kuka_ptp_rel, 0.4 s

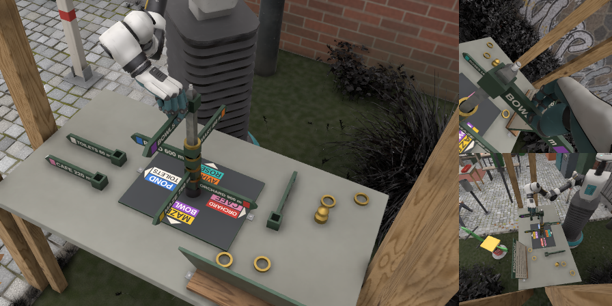R joints 70 28 67 52 -101 -49, 639 -379 412, 23 0 -97, 64 76 15, 5, tips 19 44 122, 22 65 124, 4 63 128, -10 40 66, -21 39 59. Torso joints 344. Base. Camera 1457 -612 1187, -61 30 -73, 40 91 4

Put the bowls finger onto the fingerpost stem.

PTP_REL {A1 -4.49, A2 0.56, A3 1.18, A4 1.13, A5 3.08, A6 -1.10}
GRIP(0.0)
